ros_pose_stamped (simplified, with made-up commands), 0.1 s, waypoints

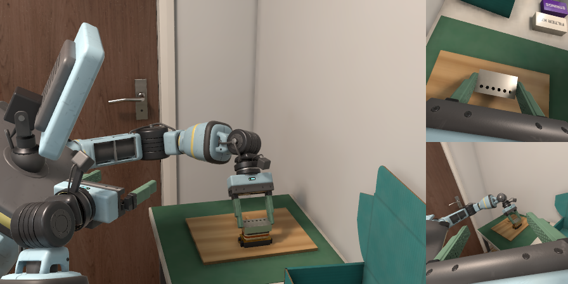R 386 -140 1132, 38 92 -7, 93 -38 3, 110. L 643 209 871, 17 -56 -81, -96 -29 0, 71. Camera 599 -1050 1552, -5 94 -35, 100 6 1
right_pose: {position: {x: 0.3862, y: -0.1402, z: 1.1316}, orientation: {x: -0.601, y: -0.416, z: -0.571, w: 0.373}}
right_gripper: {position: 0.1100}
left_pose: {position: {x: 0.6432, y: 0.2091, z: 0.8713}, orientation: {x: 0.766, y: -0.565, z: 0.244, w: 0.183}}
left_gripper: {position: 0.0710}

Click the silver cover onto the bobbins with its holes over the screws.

right_pose: {position: {x: 0.3861, y: -0.1401, z: 1.1316}, orientation: {x: -0.601, y: -0.417, z: -0.571, w: 0.373}}
left_pose: {position: {x: 0.6433, y: 0.2088, z: 0.8587}, orientation: {x: 0.769, y: -0.562, z: 0.247, w: 0.181}}
left_gripper: {position: 0.0610}
